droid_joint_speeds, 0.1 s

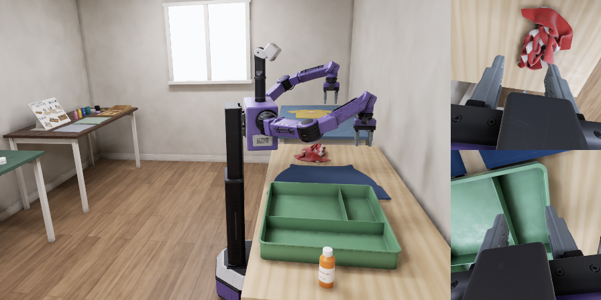R joints 97 64 101 92 -34 -137 2, 514 -366 306, -1 0 -100, 98 -20 0, 50. L joints 124 45 79 84 -17 -135 -11, 521 248 405, -1 0 -100, -98 19 1, 54. Torso joints 775. Base. Camera -146 -2077 831, -1 95 -30, 100 -1 -4

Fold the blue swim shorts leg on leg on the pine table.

[-0.37, -0.18, 0.07, -0.21, -0.50, 0.42, -0.35, 0.47, -0.52, -0.11, 0.13, 0.11, -0.63, 0.53, -0.15, 0.45, 0.011, 0.000, 0.000, 0.00]
